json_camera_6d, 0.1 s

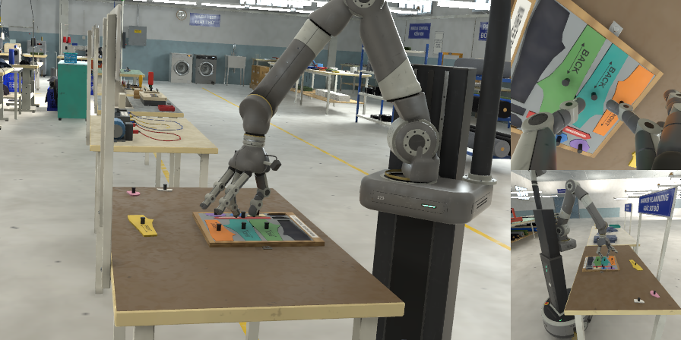R -29 106 1880, -13 98 12, -73 -2 -69, 36, tips 0 -31 176, 30 116 163, 0 29 178, -30 118 163. Base. Camera 524, 6 -98 -19
{"arm": {"position": [-0.029, 0.106, 1.880], "rotation": [0.673, 0.179, -0.718, -0.727, -0.016, -0.686], "gripper": 0.036, "thumb": [0.000, -0.031, 0.176], "index": [0.030, 0.116, 0.163], "middle": [0.000, 0.029, 0.178], "ring": [-0.030, 0.118, 0.163]}, "base": [0.000, 0.000, 0.000]}

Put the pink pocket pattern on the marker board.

{"arm": {"position": [-0.027, 0.085, 1.877], "rotation": [0.673, 0.177, -0.718, -0.728, -0.013, -0.685], "gripper": 0.037, "thumb": [0.000, -0.031, 0.176], "index": [0.030, 0.124, 0.158], "middle": [0.000, 0.029, 0.178], "ring": [-0.030, 0.124, 0.158]}, "base": [0.000, 0.000, 0.000]}
